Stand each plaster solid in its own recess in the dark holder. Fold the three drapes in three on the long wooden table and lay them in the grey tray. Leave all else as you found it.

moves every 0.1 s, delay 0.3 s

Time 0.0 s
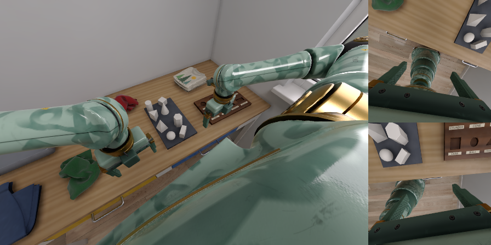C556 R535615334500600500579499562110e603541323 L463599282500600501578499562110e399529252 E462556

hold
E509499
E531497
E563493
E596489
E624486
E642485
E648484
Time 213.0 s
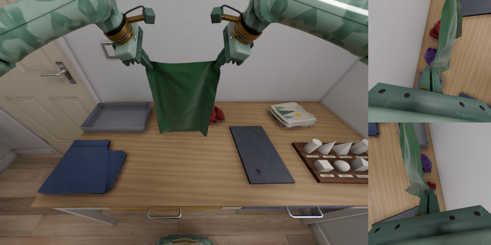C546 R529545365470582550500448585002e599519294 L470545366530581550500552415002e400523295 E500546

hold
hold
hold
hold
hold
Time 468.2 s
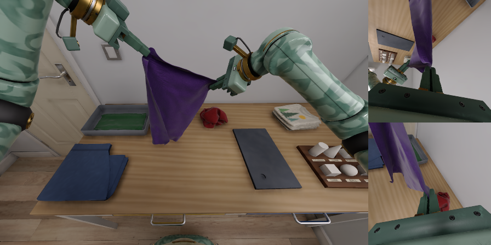C546 R527557354453570554529455584002e605554291 L473529350555571545463473589002e404546298 E500546

R505481503502497490500 L497507507508509504500e511518502
R504482503502497489500 L499507506508510505500e533531508
R504482503502497489500 L499508507509510505500e555539511
R503483503502497490500 L498509508508509504500e564536509
R503485502502498491500 L498509507507507504500e556524504
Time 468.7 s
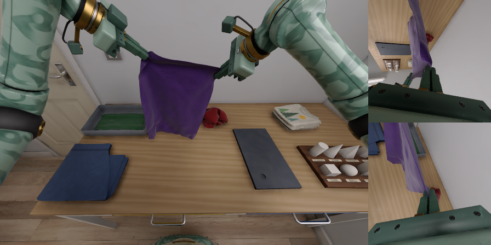C546 R530548356464576554515448584002e602543295 L471533354558568545482457589002e410556300 E500546

R502487501502498492500 L499508505506505504500e544514501
R500490501501498494500 L500506504505504503500e530508500
R500493501501499496500 L500504502504503502500e518505499
L500502501
hold
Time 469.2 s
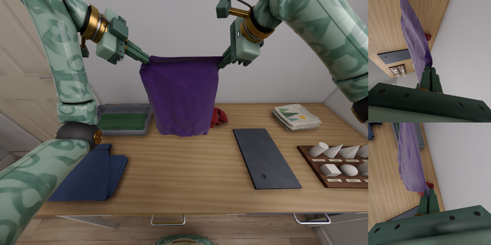C546 R531540357474579555502444583002e597535297 L471538357560566545497446584002e436568302 E500546

L500499499500500501500
hold
hold
hold
hold
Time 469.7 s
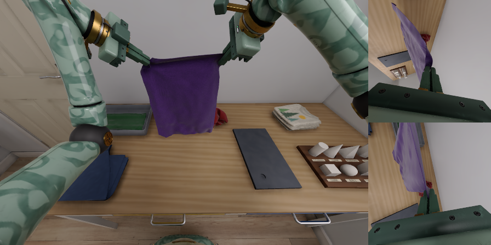C546 R531539358476580555500443582002e597534297 L471539358560566545500444583002e438568301 E500546

hold
hold
hold
hold
hold
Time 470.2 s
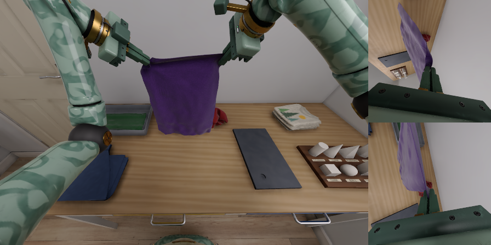C546 R531539358476580555500443582002e597534297 L471539357560566545500444583002e438568301 E500546

hold
hold
hold
hold
hold
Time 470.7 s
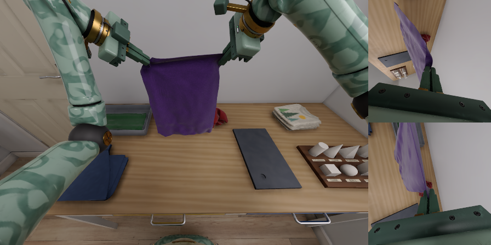C546 R531539358476580555500443582002e597534297 L471539357560566545500444583002e438568301 E500546

hold
hold
hold
hold
hold
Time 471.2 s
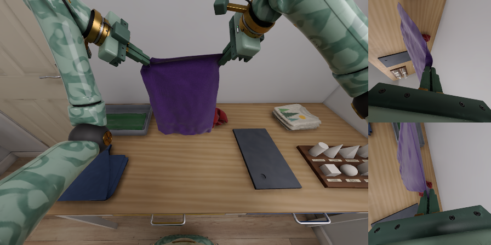C546 R531539358476580555500443582002e597534297 L471539357560566545500444583002e438568301 E500546

hold
hold
hold
hold
hold
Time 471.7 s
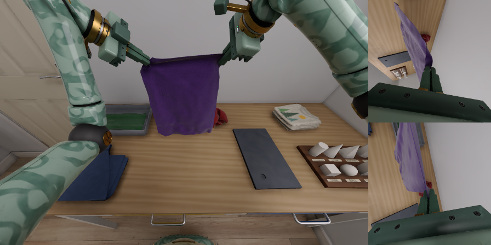C546 R531539358476580555500443582002e597534297 L471539357560566545500444583002e438568301 E500546

hold
hold
hold
R499499498499499500500 L499505498498499497500
R497498496499499501500 L497512496494497495500
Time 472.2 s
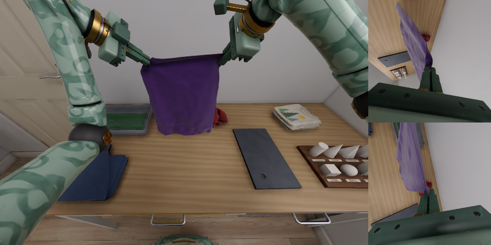C546 R531539358476580555500443582002e597534297 L471539357560566545500444583002e438568301 E500546

R494497493 L496519494490495492500e487516492
R493496491499499502500 L495523492488494490500
R492496490499498502500 L496526491487494489500
R493497491499499502500 L498526491485494489500
R493497491499499502500 L500525491485494490500
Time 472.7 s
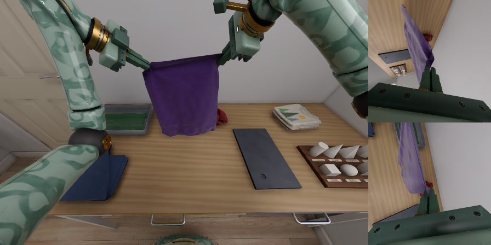C546 R529538356475580554500444583002e597533297 L470545356564565542491453588002e434574298 E500546

R493496490499498502500 L500525491485494490500
R493495490499498502500 L502525491485494490500e502520487
R493495491499499502500 L503524491485493490500e504519487
R493496491499499502500 L505524491484493491500e503518487
R493496490499499502500 L506523491484494491500e502516487
